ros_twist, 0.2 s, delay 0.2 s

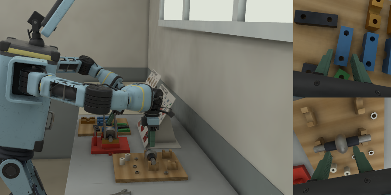R 509 -326 121, 0 -1 -100, -14 -99 1, 47. L 429 292 42, -49 7 -87, 13 99 0, 40. Base. Camera 70 -1742 648, 27 94 -22, 96 -27 3

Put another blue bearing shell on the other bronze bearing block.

right_twist: {linear: {x: 0.000, y: 0.000, z: 0.000}, angular: {x: 0.00, y: 0.00, z: 0.00}}
right_gripper: {position: 0.047}
left_twist: {linear: {x: -0.002, y: 0.000, z: -0.002}, angular: {x: 0.00, y: 0.00, z: 0.00}}
left_gripper: {position: 0.040}
cmd_vel: {linear: {x: 0.000, y: 0.000}, angular: {z: 0.00}}
